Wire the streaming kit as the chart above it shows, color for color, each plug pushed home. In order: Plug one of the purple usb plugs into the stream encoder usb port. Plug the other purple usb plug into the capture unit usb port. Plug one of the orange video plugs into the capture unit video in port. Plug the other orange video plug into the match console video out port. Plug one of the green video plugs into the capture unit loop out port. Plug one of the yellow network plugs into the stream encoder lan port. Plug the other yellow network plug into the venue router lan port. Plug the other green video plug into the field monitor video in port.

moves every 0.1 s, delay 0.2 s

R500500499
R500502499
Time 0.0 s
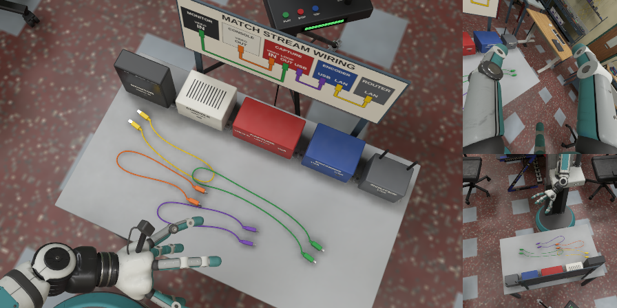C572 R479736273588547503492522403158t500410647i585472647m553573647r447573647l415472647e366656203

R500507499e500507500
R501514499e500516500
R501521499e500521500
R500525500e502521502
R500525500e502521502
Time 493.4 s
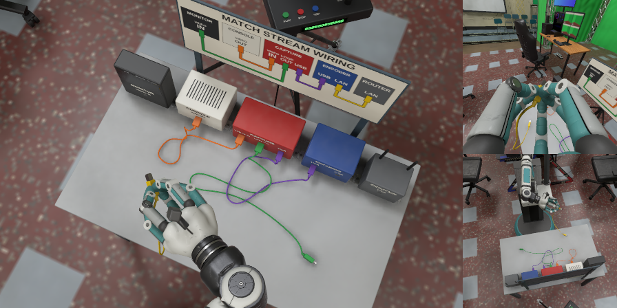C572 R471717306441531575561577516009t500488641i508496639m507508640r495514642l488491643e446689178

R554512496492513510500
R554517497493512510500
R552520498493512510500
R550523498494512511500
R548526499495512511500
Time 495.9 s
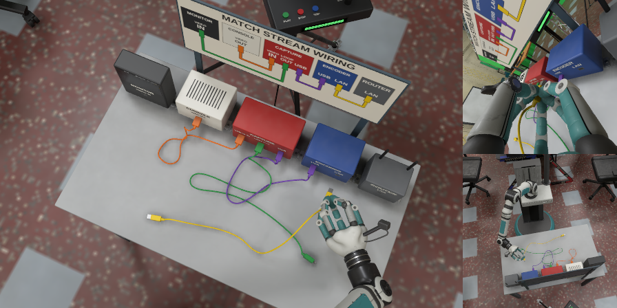C572 R563817323470519594467590471009t500488641i508496639m507508640r495514642l488491643e519734227

R511533518
R508525515500501501500
R505517512
R503512509
R502506505
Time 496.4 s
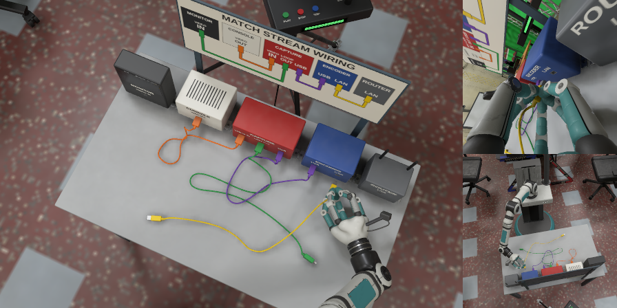C572 R569834332471518594461588472009t500488641i508496639m507508640r495514642l488491643e524754233

hold
hold
hold
hold
hold
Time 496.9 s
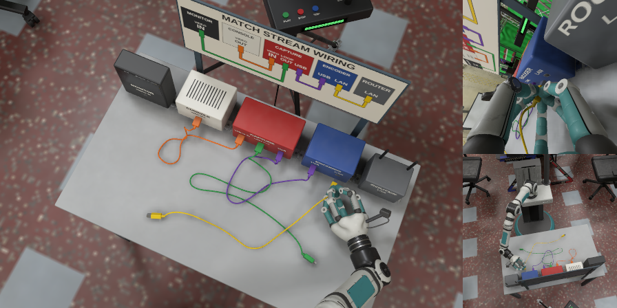C572 R570836334471518594461588472009t500488641i508496639m507508640r495514642l488491643e524756234

R498499500
hold
hold
hold
R501500503499500499500
R503501507
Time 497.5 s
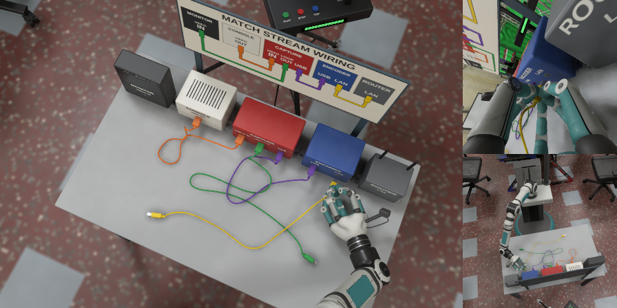C572 R570836334471518594461588472009t500488641i508496639m507508640r495514642l488491643e524756234

R503501507
R502501504
R501500503501500499500
R500499502
R500498502
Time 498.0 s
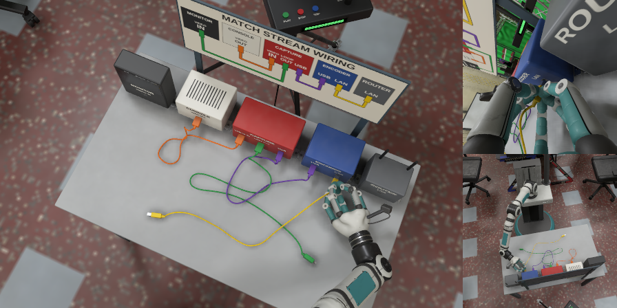C572 R571837337471519594462588471009t500488641i508496639m507508640r495514642l488491643e524759235

R500499502
hold
R499499501501500500500
hold
hold
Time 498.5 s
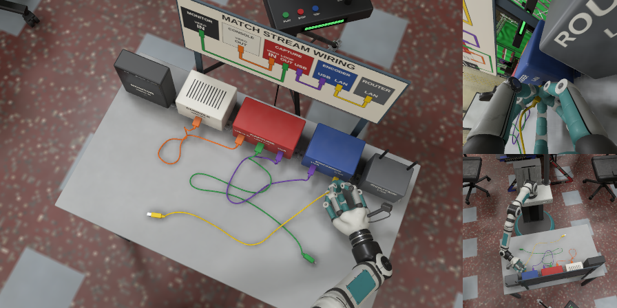C572 R571837338471518594463588472009t500488641i508497639m506508640r495514642l488491642e524760235

R499498501499507498500
R499498501499514497500
R498498500498517496500r504487492
R499500499498517496500
R499500499498516496500
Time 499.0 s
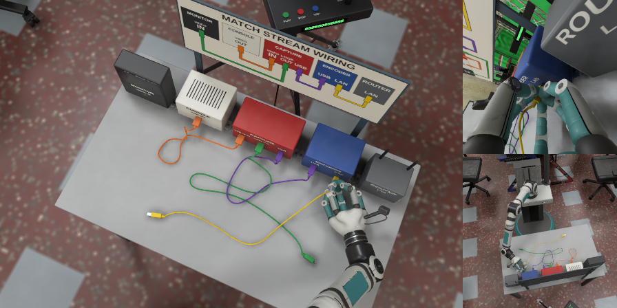C572 R572837338487520597462589477009t500488641i508497639m506508640r495514642l488491642e522752236

R499501500498515496500l512509491
R499501499497514495500m495493495
R498501499497511495500i494503496
hold
hold
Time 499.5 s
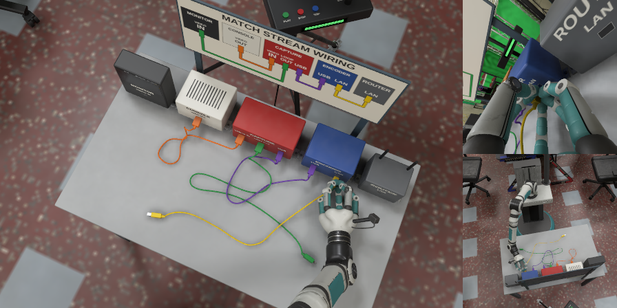C572 R572838338513524596464592483008t500488641i508496639m505507639r496514642l489491642e515742238

hold
R500499499500500500500t500501500i499501500m499498499r500491496l506508496
Rt500494503i508499504m503505504r495498501l497505501
Rt500491504i512498506m505508505r492502503l493504503
Rt500493503r494501502l494504502
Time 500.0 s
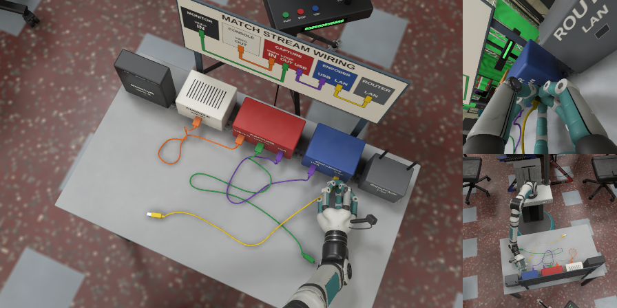C572 R572838337514524596464592483011t500486642i510496640m506508641r494515643l488491643e515742238

Rt500501500i500500499m499499499r500495498l502505498
Rt500510495i488504493m493490493r507486492l513507492
Rt500513493i482505489m490486489r510482488l518508488
Rt500509495i487504492m493490492r507484490l515509490
Rt500504498i494503497m496494497r504486493l511509493
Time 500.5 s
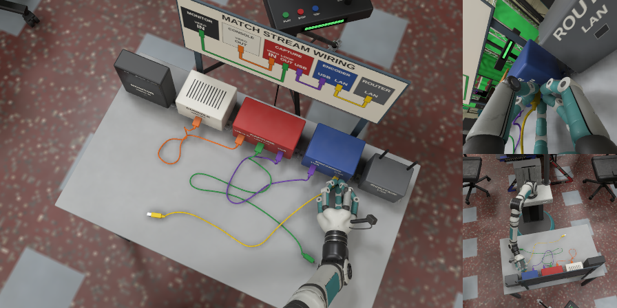C572 R572838338514524596464592483008t500488641i509496639m505507639r495515642l488491642e515742238

Rt500498502i503500502m501501502r499494499l503507498
Rt500492504i510498505m505507505r494500502l495504502
hold
R499499500t500495502r495499501l497504501
Rt500505498i494502497m496496497r503491496l508506496
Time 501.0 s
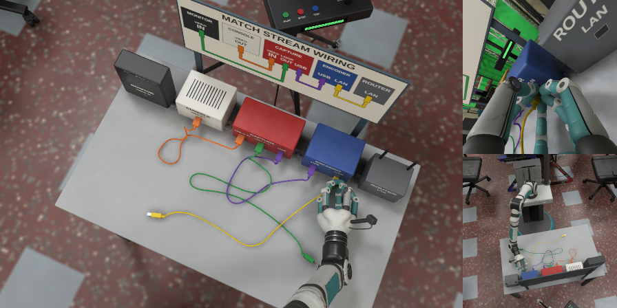C572 R572838337514524596464592483018t500482644i516495643m508512643r492517644l484492644e515742238

Rt500512494i484505491m491487491r509483490l516508490
Rt500513493i483505489m490486489r509482488l518509488
Ri489504493m493491493l515510490
Rt500501499i497502498m498497498r502490494l508508494
Rt500495502i506499503m502504503r496497500l500506499
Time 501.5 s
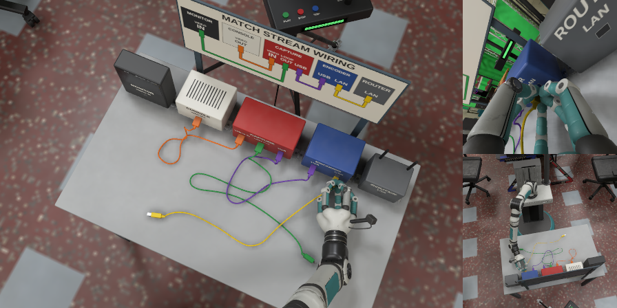C572 R572838338514524596464592483007t500488641i509496640m505507640r495514643l488491643e515741238

Rt500492504i510498505m505508505r494501502l496504502
hold
Rt500499501i502500501m501502501r498496499l501504499
Rt500508496i490503494m494492494r505487493l511507493
Rt500513493i482506489m490485489r510481488l518509488
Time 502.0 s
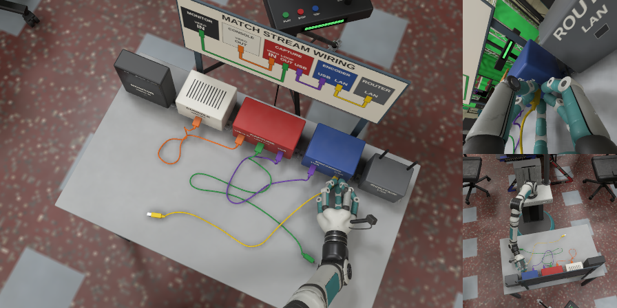C572 R572838337514524596464592483020t500481645i518495644m509514644r491517645l485492645e515741238

Ri485505491r508483489
Rt500506496i492503495m495493495r505485491l513510490
Rt500499501i501500501m500500501r500493497l505507497
Rt500492504i510498505m505507505r494500502l496504501
Ri510498505r494500502l495504502
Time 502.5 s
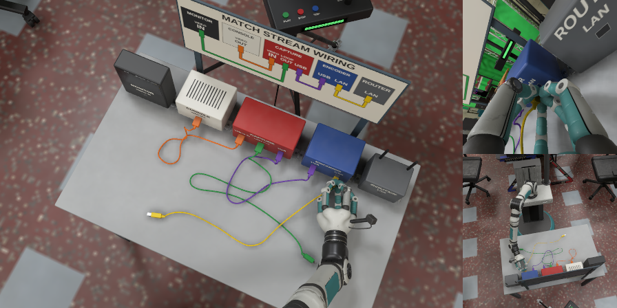C572 R572838338514524596464592483008t500488642i509496640m504507640r495515643l488491643e515741238

Rl496504501
Rt500503498i496501498m497497498r501492496l506505497
Rt500511494i486505491m492489491r508485490l515508490
Rt500513493i482506489m490486489r510482488l518509488
Rt500509495i487504492m493490492
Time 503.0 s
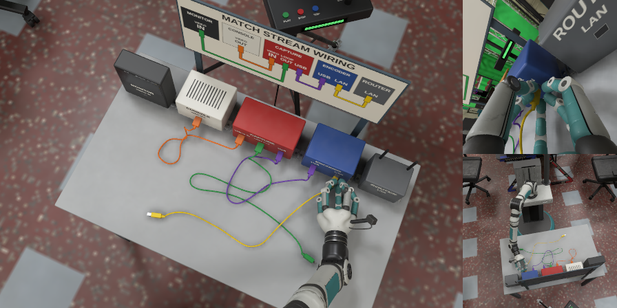C572 R572838337514524596464592483012t500485643i513496642m506509642r493516644l487491644e515741238

Rt500502498i495502497m497496497r503488493l510509493
Rt500496502i504499502m501503502r498496499l502506498
Rt500492504i510498505m505508505r494501502l496504502
hold
Rt500496502i505499503m503505503r496498501l498504501
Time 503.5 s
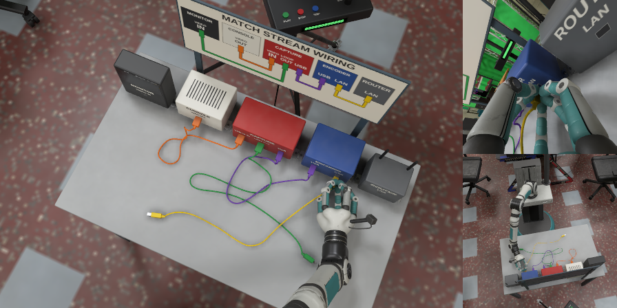C572 R572838338514524596464592483013t500485643i513496642m506509641r493516644l487491644e515742238

Rt500505497i493502496m496494496r504490495l508506495
Rt500512493i483505490m490486490r509482489l517508489
Rt500512493i483505489m490486489r509482488l518509488
Ri490504493m494491493l515510489
Rt500501500i499501500m499499499r501491496l507508495
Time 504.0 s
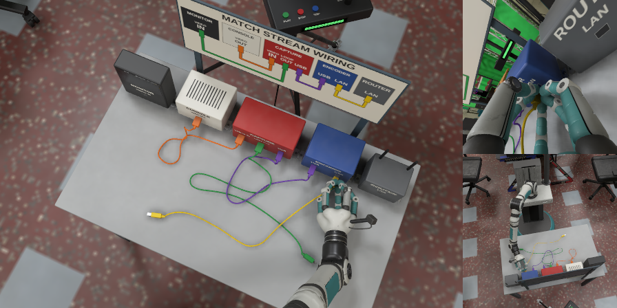C572 R572838338514524596464592483008t500488641i509496640m504507640r495514643l488491643e515741238

Rt500494503i508498504m503506504r495499501l498505500
Rt500492504i510498505m505508505r494501502l496504501
Rt500494503
Rt500501499i498501499m499499499r500493497l504505497
Rt500510494i487504492m492489492r507485491l514507491
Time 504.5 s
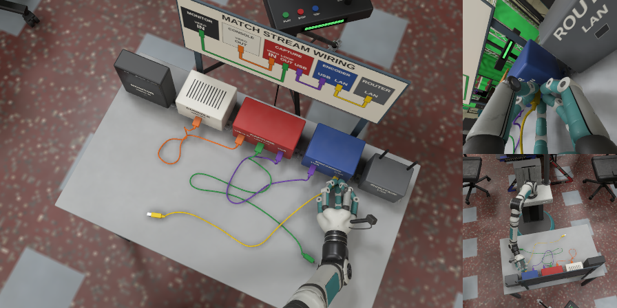C572 R572838337514524596464592483020t500481645i517495644m508513644r491517645l484492644e515742238

Rt500513493i483506489m490485489r510482488l518509488
Rt500509495i487504492
Rt500503498i495502497m496495496r504488493l511509493
Rt500497502i504500503m501502502r498495499l502507499
Rt500492504i510498505m505508505r494501502l495504502
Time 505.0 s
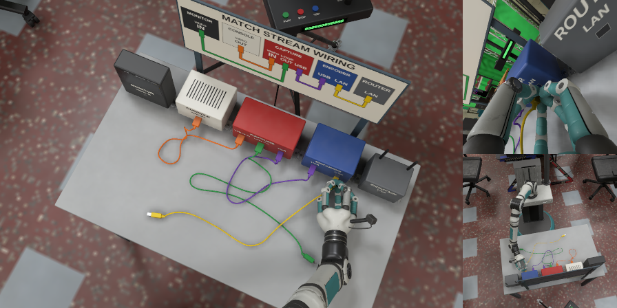C572 R572838338514524596464592483008t500488641i509496640m504507640r495514643l488491643e515741238

hold
Rt500496502i506499502m503505502r496498500l498504500
Rt500505497i493502496m496494496r504490495l509506495
Rt500512493i483505490m490486490r509483489l517508489
Rt500512493i483505490m490486490r509482488l518509488
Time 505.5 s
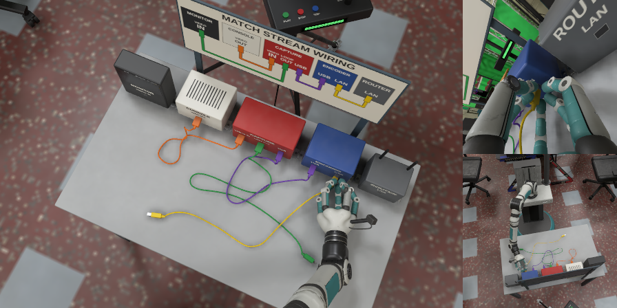C572 R572838337514524596464592483019t500482644i517495643m508513643r491517645l485492644e515741238

Rt500508496i490504494m494491493r506484490l515510490
Rt500501500i499501499m498498498r502490495l508508494
Rt500494503i507499504m503505503r496498500l499505500
Rt500492504i510498505m505508505r494501502l496504502
Rt500494503
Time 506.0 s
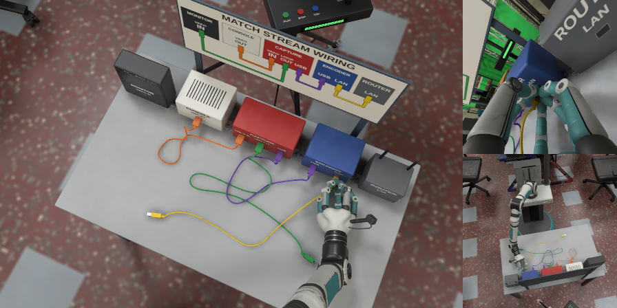C572 R572838338514524596464592483012t500485643i512496642m506509641r493516643l487491644e515741238

Rt500502499i498501499m499499499r501493497l505506497
Rt500510495i487504492m492489492r507485491l514508491
Rt500513493i483505489m490485489r510482488l518509488
Rt500509495i488504492m493490492
Rt500501499i498501499m498498498r502490495l508508494
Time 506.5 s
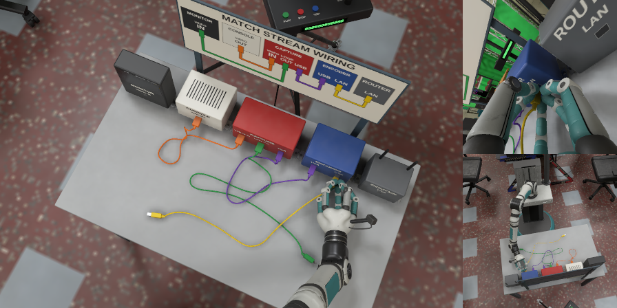C572 R572838338514524596464592483008t500488642i509496639m504507640r495514643l488491643e515741238

Rt500494503i507499504m503505504r496498501l499505500
Rt500492504i510498505m505508505r494501502l495504501
Rt500494503m504507504l496504501
Rt500501500i499500500m499500500r500494498l503505498
Rt500509495i488504493m493490493r507486492l513507492
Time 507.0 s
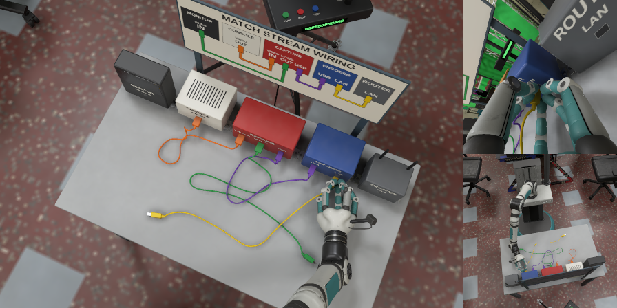C572 R572838337514524596464592483020t500481645i517495644m508513644r491517645l484492645e515742238

Rt500513492i482506489m490485489r510482488l518509488
Rt500510494i487504491m492489491
Rt500504497i494503496m496494495r504487492l512509491
Rt500497502i503500502m500501501r499494498l503507498
Rt500492504i510498506m505508505r494501502l495504502
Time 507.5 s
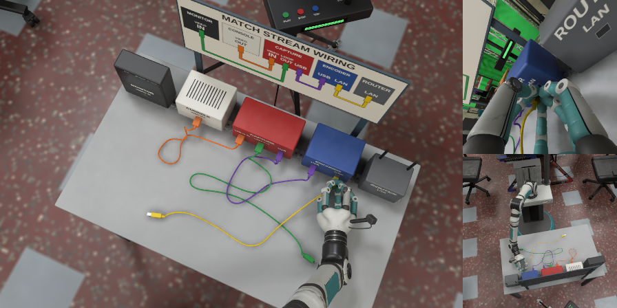C572 R572838338514524596464592483008t500488641i509497639m504507640r495514643l488491643e515741238

Ri510498505r494500502
Rl497504501
Rt500505497i494502496m496495496r503490495l508506495
Rt500512493i484505490m490486490r509483489l517508489
Rt500513493i482505489m490485489r510482488l518509488
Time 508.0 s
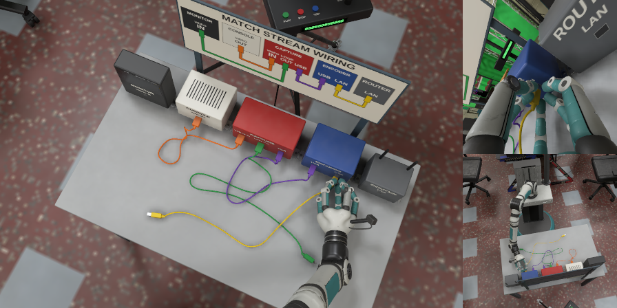C572 R572838337514524596464592483019t500482644i518495644m508513644r491517645l484492645e515741238

Rt500508496i489504493m494491493
Rt500501500i497502499m498497498r502490495l509509494
Rt500495503i506499503m503504503r497497500l500506499
Rt500492504i510498505m505508505r494501502l496504502
Rl496504501
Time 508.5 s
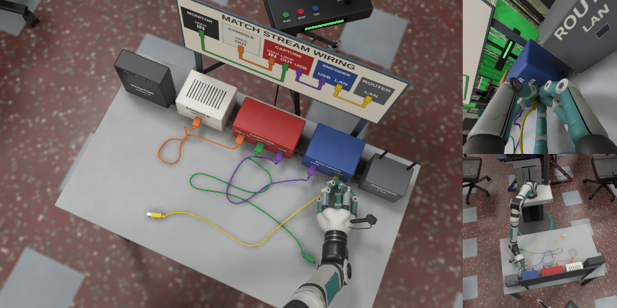C572 R572838338514524596464592483009t500487642i511496641m505507641r494515643l488491643e515741238

Rt500498501i502500501m501502501r498496499l501505499
Rt500507496i490503494m494492494r506488493l511507493
Rt500513493i482505489m490485489r510482488l518509488
hold
Rt500506497i492503495m495493495r505485491l513510491
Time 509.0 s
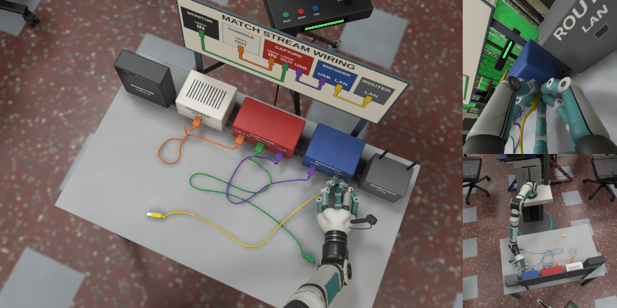C572 R572838338514524596464592483009t500487642i510496640m504507640r494515643l488491643e515741238

Rt500499501i501501501m499500500r500493497l505507497
Rt500492503i510498505m505507504r494500501l496504501
Rm505508505r494500502
Rt500495502m504506504
Rt500503499i496501498m498497498r502492497l506506497
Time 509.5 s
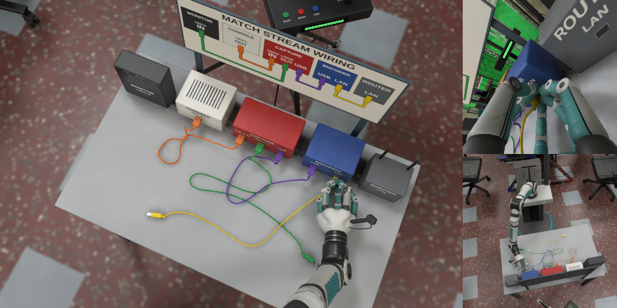C572 R572838337514524596464592483017t500482644i516495643m507512643r491517644l485492644e515742238

Rt500511495i486504492m492488492r508485491l515508491
Rt500513493i483505489m490486489r510482488l518509488
Rt500509495i488504492m493490492
Rt500503498i495502497m497496497r503488493l510509493
Rt500496502i504500503m501503502r498496499l502506499
